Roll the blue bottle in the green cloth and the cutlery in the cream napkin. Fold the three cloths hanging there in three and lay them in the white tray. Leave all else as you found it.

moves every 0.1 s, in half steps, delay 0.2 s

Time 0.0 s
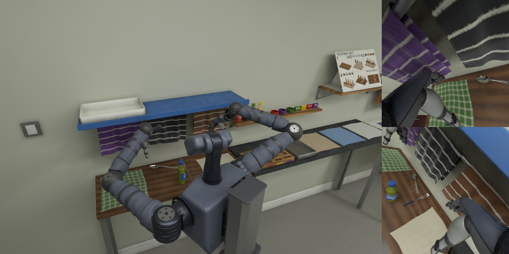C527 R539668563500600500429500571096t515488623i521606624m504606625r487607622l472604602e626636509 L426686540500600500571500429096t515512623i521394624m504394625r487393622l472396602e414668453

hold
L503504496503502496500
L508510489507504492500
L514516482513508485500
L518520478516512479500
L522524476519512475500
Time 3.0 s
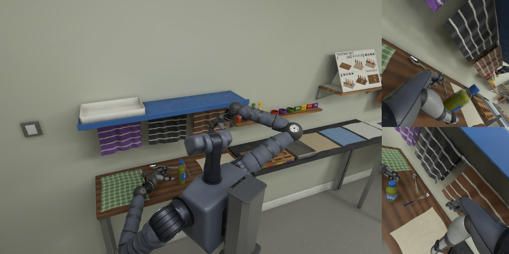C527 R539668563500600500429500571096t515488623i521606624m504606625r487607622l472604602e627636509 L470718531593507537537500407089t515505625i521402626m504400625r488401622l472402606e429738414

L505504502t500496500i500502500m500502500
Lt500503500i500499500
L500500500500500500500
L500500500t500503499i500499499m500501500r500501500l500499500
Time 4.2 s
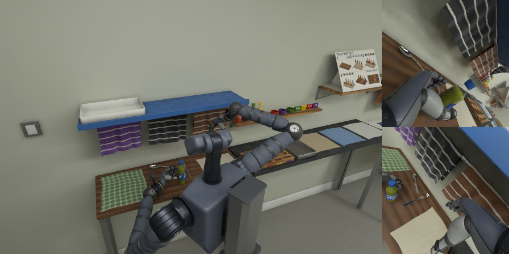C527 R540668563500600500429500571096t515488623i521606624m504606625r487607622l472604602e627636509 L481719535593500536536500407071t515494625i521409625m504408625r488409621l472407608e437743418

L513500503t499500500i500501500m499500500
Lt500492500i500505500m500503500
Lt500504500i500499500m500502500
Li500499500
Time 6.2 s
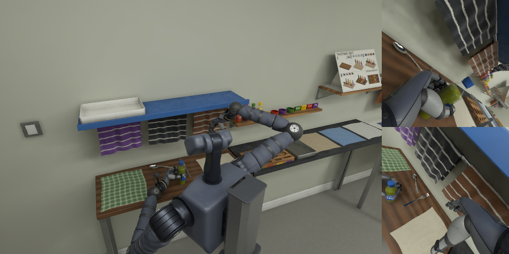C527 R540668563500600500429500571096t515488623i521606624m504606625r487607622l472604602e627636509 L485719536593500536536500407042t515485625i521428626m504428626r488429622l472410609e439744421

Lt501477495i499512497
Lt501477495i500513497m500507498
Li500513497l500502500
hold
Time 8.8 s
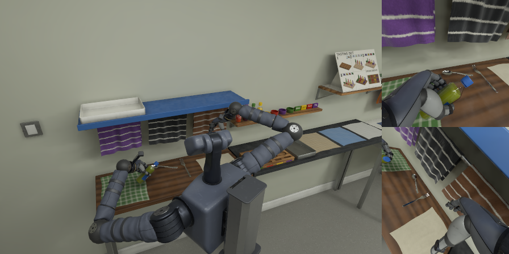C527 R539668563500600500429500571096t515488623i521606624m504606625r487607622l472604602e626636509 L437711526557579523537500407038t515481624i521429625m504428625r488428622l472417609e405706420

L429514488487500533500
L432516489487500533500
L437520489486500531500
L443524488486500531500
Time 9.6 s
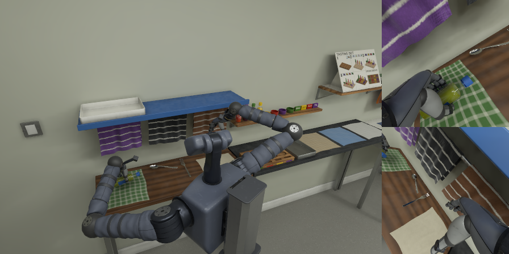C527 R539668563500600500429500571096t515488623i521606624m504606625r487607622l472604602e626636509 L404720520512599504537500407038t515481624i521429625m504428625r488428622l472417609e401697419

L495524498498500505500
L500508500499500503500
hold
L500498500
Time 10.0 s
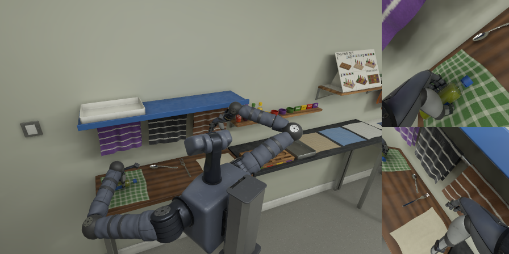C527 R539668563500600500429500571096t515488623i521606624m504606625r487607622l472604602e627636509 L400728519501600500536500407038t515481624i521429625m504428625r488428622l472417609e402698418

hold
L499500498500502500500
L501504497500504500500
L502506499500506500500
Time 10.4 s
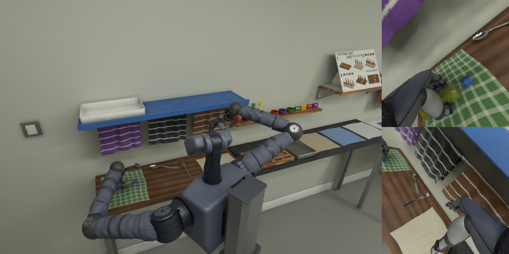C527 R539668563500600500429500571096t515488623i521606624m504606625r487607622l472604602e627636509 L400729519500600500536500407038t515481624i521429625m504428625r488428622l472417609e402698418

L502508499501506502500
L500508500501504502500
L499508498
L499506498
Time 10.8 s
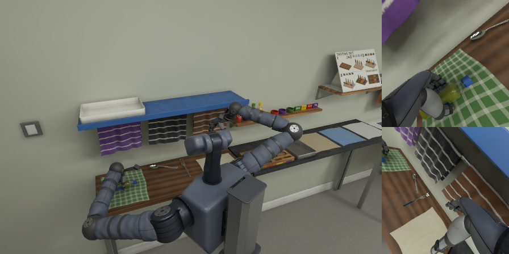C527 R539668563500600500429500571096t515488623i521606624m504606625r487607622l472604602e627636509 L400730519500600500533500406038t515481624i521429625m504428625r488428622l472417609e402699418

L502506499
L502508499t499478495r500504499l500501500
L500508500
L500504500
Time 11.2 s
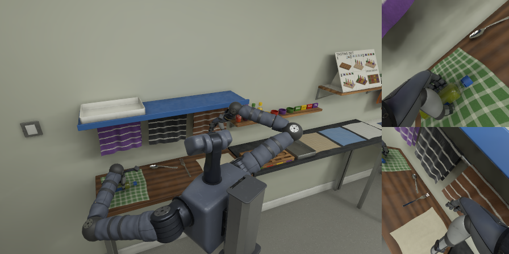C527 R539668563500600500429500571096t515488623i521606624m504606625r487607622l472604602e627636509 L400732519500600500532500405038t515481624i521429625m504428625r488428622l472417609e402699417

hold
hold
L500498500
L500500500
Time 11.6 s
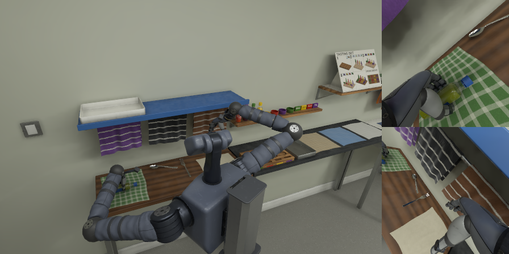C527 R539668563500600500429500571096t515488623i521606624m504606625r487607622l472604602e627636509 L400733519500600500532500405038t515481624i521429625m504428625r487428622l472418609e402700417

L500502500
L500502500
L500502500
L500504500
L500506500499502498500
L500508500
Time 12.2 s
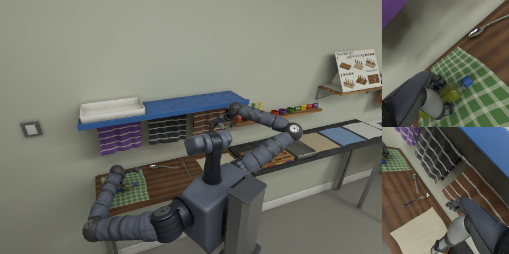C527 R540668563500600500429500571096t515488623i521606624m504606625r487607622l472604602e627636509 L400734519500600500532501405038t515481624i521429625m504428625r487428621l472418609e402700417

L500500500500500500500
hold
L500500500
hold
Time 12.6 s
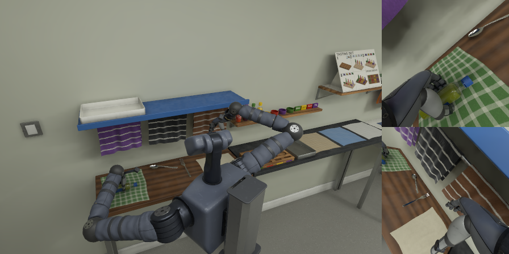C527 R540668563500600500429500571096t515488623i521606624m504606625r487607622l472604602e627636509 L400734519500600500532500405038t515481624i521429625m504429625r487428621l472418609e402700417

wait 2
Lt499483497i500509498m501504499r501503499l500501500
Lt500494500i500503500m500501500r500501500
Lt500501500i500499500m500499500r500499500l500499500
L500502500t500502500i500498500m500498500r500498500l500497500
Lt500502500i500497500m500497500r500496500
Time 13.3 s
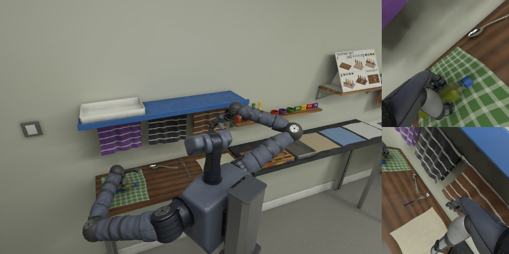C527 R540668563500600500429500571096t515488623i521606624m504606625r487607622l472604602e627636509 L400734519500600500532500405038t515482624i521429625m504429625r488428621l472418609e402700417

Lt500503500i500496500m500496500r500496500l501497500
Lt500509500i500489500m500489500r500489500l500491499
Lt500507500i500490500m500490500r500490500l500493499
Ll500498500
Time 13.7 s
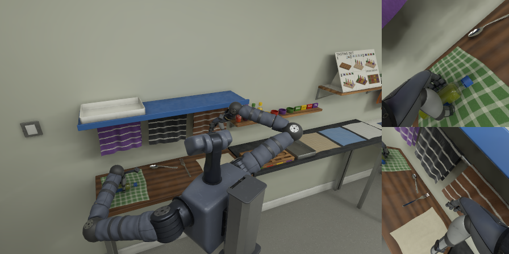C527 R539668563500600500429500571096t515488623i521606624m504606625r487607622l472604602e627636509 L400734519500600500532500405045t515485625i521425625m504425625r487424621l472415609e402700417

Li500497500m500497500l500504501
Ll500503501
Ll500502500
hold
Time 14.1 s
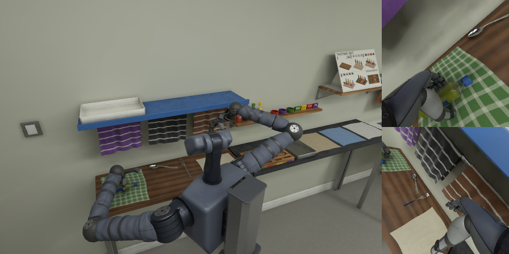C527 R540668563500600500429500571096t515488623i521606624m504606625r487607622l472604602e627636509 L400734519500600500532500405062t515492625i521416625m504415625r487415621l472410609e402700417

hold
R488512486t500503501i500498501m500499500r500499500l500499500 L499476498
R472526469t500509502i500496501m500497500r500497500l500498501 L499454498t500499500
R454538456500502500500t500504501i500498501m500499500r500497500 L499444498
R440544447t500514503i500492502m500494500r500495500l500497502 L499448498t501500500r500501500l500502500
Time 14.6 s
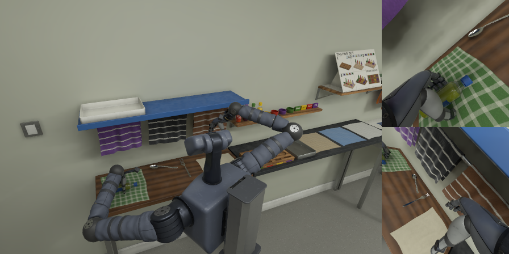C527 R539669562500600500429500571096t515488623i521605624m504606625r487606622l472604602e626636509 L400732519500600500532500405063t515492625i521415625m504415625r487415621l472412609e402700417

R432546444500502500500t500501500i500498500m500499500e461450512 L496464493499502498500t500494500i500503500m500502500
R428544449500502500500t500508501i500495501m500498500r500495500l500496502e446436513 L494484487499506498500t500497500m500503500r500503500l500503500
R424542450500504500500t500496498i500500499m500497500r500497500l500499500e432432520 L488492479500506500500t500496500m500501500l500501500
R422540449t500501500i500499500m500498500r500496500l500497502e425450542 L485494474500506500500t501489499i500506500m500504500r500503500l500502500
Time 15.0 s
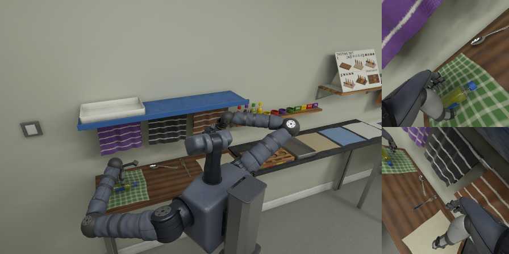C527 R526678551500600500430500572085t515500626i521598626m504602625r488601622l472601604e621628511 L400722519500600500531500405061t515491625i521415625m504415625r487415621l472414609e401695418

R421538452t500511501i500494501m500495500r500496500l500497502e418466560 L482496469500506500500t500498500i500502500m500501500
R422538454499502503500t500502500i500496500m500495500r500495500l501495503e407474566 L481498467500506500500t500491499i500506500m500504500r500503500l500503500
R420536455t500499499i500498499m500495500r500496500l501498501e395476563 L482498464500506500500t499503500i499500500m500502500
R420536455499502503500t500496498i500500499m500495500r500495500l500496502e384482559 L481498462500504500500t500501500i500501500m500503500r500503500l500503500
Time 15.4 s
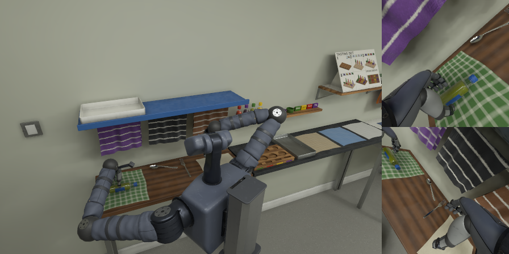C527 R510687541501600500431501573082t515501626i521596626m504599625r488596622l472598606e604616520 L396720513500600500527500404048t516482624i521421625m504419625r487418621l473416609e400695413

R418536456501504502500t500500499i500498499m500495500r500496500l500497501e376492556 L481498462500504500500m500502500
R419536457t500503500i500495500m500495500r500495500l500496501e372504552 L484498463499506498500t500500501i500502500m500503500r500503500l500502500
R421536461498502501500t500505500i500495500m500495500r500496500l500496501e378518547 L487500469499506498500t500495500i500503500m500501500r500502500
R426534463498502501500i500494500m500495500r500495500l500494501e385546557 L489498474500504500500t500498500m500502500r500502500l500502500
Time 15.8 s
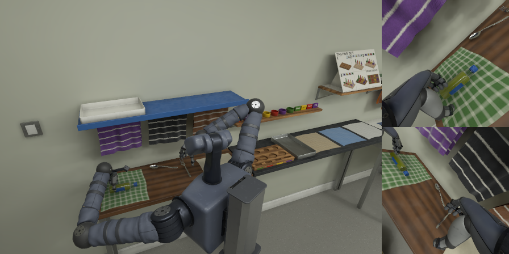C527 R492696531501600501433500574076t515502624i521593625m504592625r488591622l472593608e579612533 L392720505500600500523500403047t515483624i521422625m504421625r487421621l472420609e399694405

R438530468499502503500t500504500i500495500m500495500r500495500e404574567 L494500478498504501500t500496499i500502500
R450524476499502503500t500504500i500495500m500495500e421594570 L497502484t500501500i501500500
R456520479t500504500e429618568 L497502486500502500500i500499500m500501500
R463518483498502501500t500507500i500496500r500497500l500497500e437636562 L497502484500502500500t500501500i500501500m500502500r500501500l500501500
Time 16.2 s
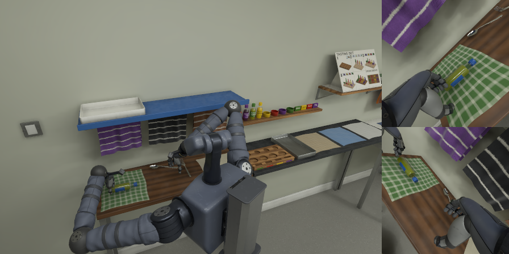C527 R476703523500600500434500575064t515507624i521586625m504586625r488585622l472586609e554621545 L390720499500600500519500402042t515480624i521425625m504424625r488423621l472422609e399694399

R479512490t500501500m500498500l500498500e460600537 L494504478500504500500
Rt500504500l500498500e488538512 L493504477500504500500i500501500m500501500r500501500
R501500497t501515498i500492499m500494499r500499500l500499500 L496502482
R502500499500500500500t500503500i500498500m500499500 L500500491500502500500
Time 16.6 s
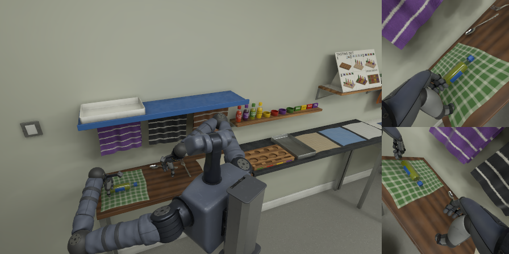C527 R468706520500600500435500576055t515512625i521581625m504583625r488581622l472583609e541645557 L389721495500600500517500401041t515481624i521425625m504426625r488424621l472422609e399693395

Rt500498500i500501500m500499500
hold
R500500500
R502498499
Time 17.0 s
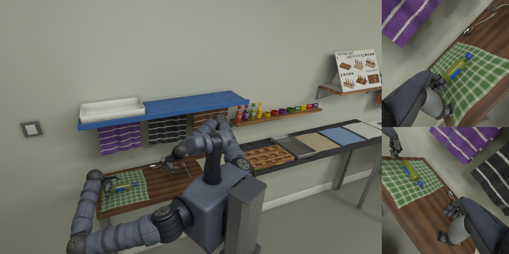C527 R468706519500600500435500576046t515518624i521578625m504580625r488581622l472582609e541646557 L388721493500600500516500401040t515481624i521426625m504426625r488425621l472423609e399693393

R503498505502502499500
R508496516504502500500
R511494526506502499500e520486499
R515490535510504497500e525478497
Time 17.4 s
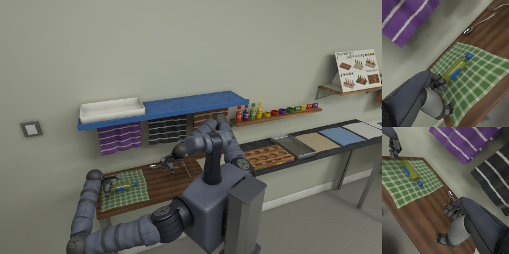C527 R468706520500600500436500577051t515514624i521580625m504580625r488580622l472582609e541645557 L388721493500600500516500401040t515481624i521426625m504426625r488425621l472423609e399693393

R521488543512506496500e531476496
R527484549512508496500e538474495
R530480557513508494500e543470492
R537478562513510494500e550470489
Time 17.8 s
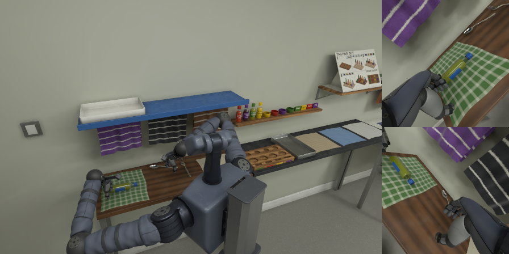C527 R472704528502600507438496578051t515514624i521580625m504580625r488580622l472582609e547642557 L388721493500600500516500401040t515481624i521426625m504426625r488425621l472423609e399694393

R542476566513512496500e556470488
R550472569515512495500e562472485
R557470570513512494500e567474483
R563470569511514495500e573478480
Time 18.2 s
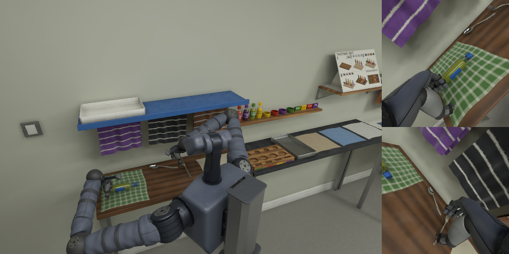C527 R480700541506599516444491582051t515514624i521580625m504580625r488580622l472582609e558635555 L388721493500600500516500401040t515481624i521426625m504426625r488425621l472423609e399693393

R568470567509516496500e576484478
R574472564509516496500e580492476 L500500500
R576474559504514496500e581498474
R578480551501514497500e582506473
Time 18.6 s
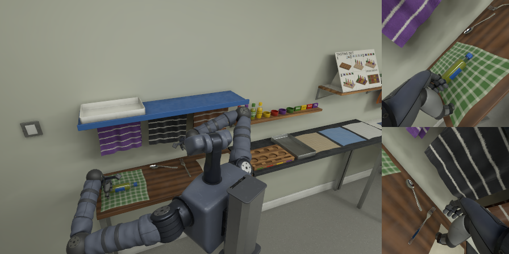C527 R494693557512597522452486587051t515514624i521580625m504580625r488580622l472582609e574631551 L388721493500600500516500401040t515481624i521426625m504426625r488425621l472423609e399693393

R578486544499512498500e581516474
R574492537497510499500e577526475
R568500529495508503500e573534477
R562508521491506504500e568542480
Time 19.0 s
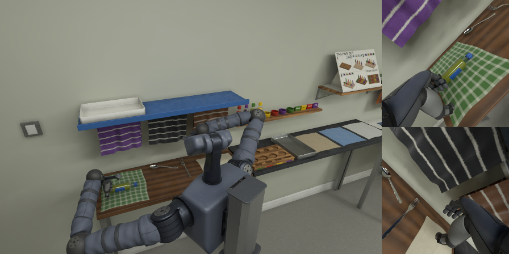C527 R511689568516596522461485591051t515514624i521580625m504580625r488580622l472582609e593633545 L388721493500600500516500401040t515481624i521426625m504426625r488425621l472423609e399694393

R551516513488502504500e561548483
R541522507488498504500e549554487
R527524500489494505500e545560491
R513528496487490506500e532562498
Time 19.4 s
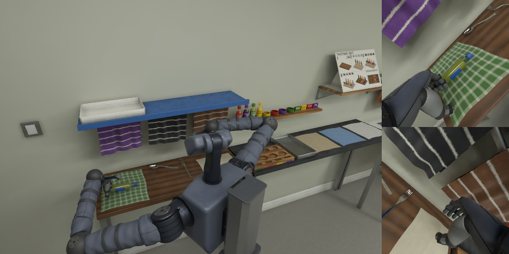C527 R524691573514598515465491593051t515514624i521580625m504580625r488580622l472582609e608643540 L388721493500600500516500401040t515481624i521426625m504426625r488425621l472423609e399693393

R502530490487486506500e523562502
R490528485488482508500
R481526480488480508500e504560509
R472524478490478507500e495560516
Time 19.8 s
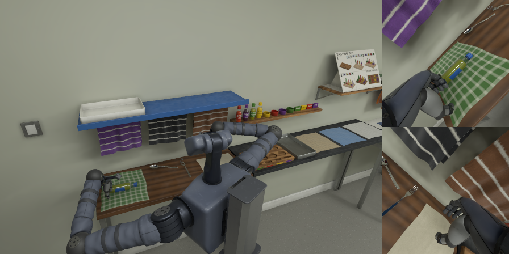C527 R528697571508599506458497591051t515514624i521580625m504580625r488580622l472582609e615657539 L388721493500600500516500401040t515481624i521426625m504426625r488425621l472423609e399693393

R463520476492474506500e486556518
R460516473495474507500e481550520
R458514469496474506500e477544520 Le499498498
R455510468498472505500e471538523
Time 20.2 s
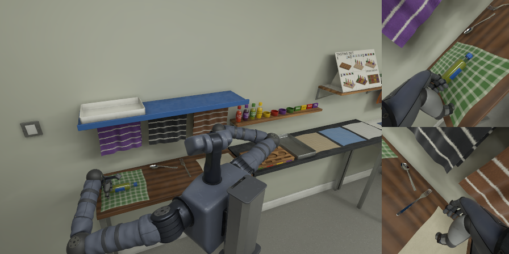C527 R521702566502600500443501582051t515514624i521580625m504580625r488580622l472582609e614670542 L388721493500600500516500401040t515481624i521426625m504426625r488425621l472423609e399694393

R453504468500470504500e468530525
R455504468499474503500e471520523
R461500470501476502500e472514520
R464498473504476503500e469512518
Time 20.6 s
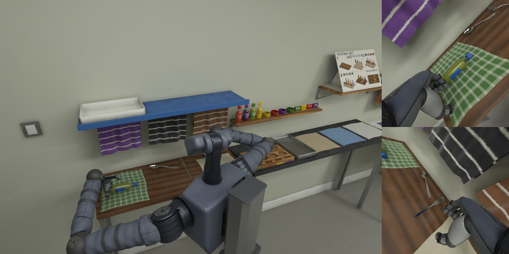C527 R513704561498600498429500571051t515514624i521580625m504580625r488580622l472582609e608678547 L388721493500600500516500401040t515481624i521426625m504426625r488425621l472423609e399693393

R468498476504478503500e474508515
R473498477503482501500e476506514
R477498480503486501500e475504512
R480498483503488501500e480500510
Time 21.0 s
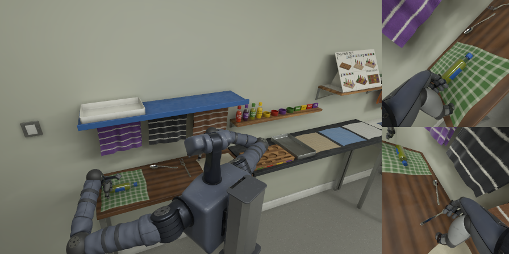C527 R504704555497600499417498556051t515514624i521580625m504580625r488580622l472582609e602681552 L388721493500600500516500401040t515481624i521426625m504426625r488425621l472423609e399693393

R487498487503490501500
R491498491502494499500
R496498496500496500500
hold
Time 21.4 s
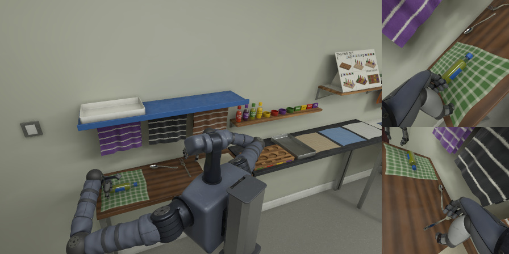C527 R499704550497600501411497546051t515514624i521580625m504580625r488580622l472582609e598682554 L388721493500600500516500401040t515481624i521426625m504426625r488425621l472423609e399693393

hold
R499500498t500501500i500499500r500499500 Li500501500l500501500
R486504489500502500500t500505500i500495500m500495500r500495500l500496500 Lt500498500i500502500r500503500l500503500
R467508478500504500500 Lt500492499i500505499m500502500l500502500
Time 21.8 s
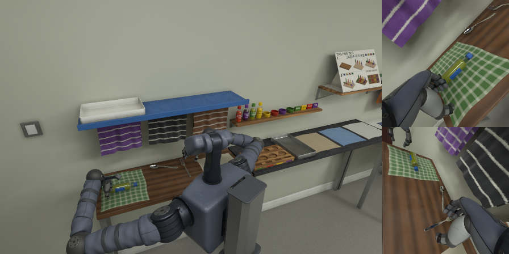C527 R499704550497600501411497544051t515514624i521580625m504580625r488580622l472582609e597682554 L388721493500600500516500401040t515481624i521426625m504426625r488425621l472423609e399693393

R447514466500506500500t500505500i500495500m500495500r500495500l500496500 L499502498t500498500i500502500m500501500r500502500
R436516456500508500500t500502500i500499500m500499500r500497500l500497500 L498504496t500492499i500504500m500503500
R431518451500510500500t500512498i500494499m500497499e390526525 L499504494502502499500t500503500i500498500m500501500
R434520452500510500500t500501500i500499500m500499500 L499504494i500498500m500499500r500499500
